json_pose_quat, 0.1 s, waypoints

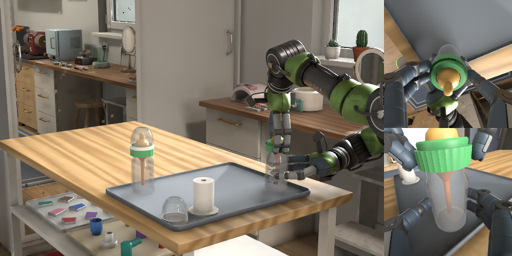R 482 171 49, 55 82 -17, 83 -55 0, 51, tips 0 -33 145, 12 35 146, -12 35 146. L 487 176 122, -1 0 -100, 85 -52 -1, 56, tips 0 39 145, 12 -35 146, -12 -35 146. Base. Camera -556 1227 497, 78 -58 -22, -60 -80 0
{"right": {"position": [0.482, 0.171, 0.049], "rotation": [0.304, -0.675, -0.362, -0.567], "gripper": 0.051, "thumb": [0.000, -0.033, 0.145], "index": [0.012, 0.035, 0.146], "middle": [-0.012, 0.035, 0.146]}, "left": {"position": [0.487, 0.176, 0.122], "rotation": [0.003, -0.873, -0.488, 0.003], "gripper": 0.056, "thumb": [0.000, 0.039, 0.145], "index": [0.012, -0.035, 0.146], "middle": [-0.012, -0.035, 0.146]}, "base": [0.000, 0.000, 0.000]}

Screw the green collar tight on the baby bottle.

{"right": {"rotation": [0.304, -0.676, -0.363, -0.565], "gripper": 0.037, "thumb": [0.000, -0.002, 0.134], "index": [0.012, 0.007, 0.139], "middle": [-0.012, 0.007, 0.138]}, "left": {"rotation": [0.002, -0.931, -0.365, 0.001], "gripper": 0.038, "thumb": [0.000, 0.026, 0.143], "index": [0.012, -0.027, 0.145], "middle": [-0.012, -0.027, 0.145]}, "base": [0.000, 0.000, 0.001]}
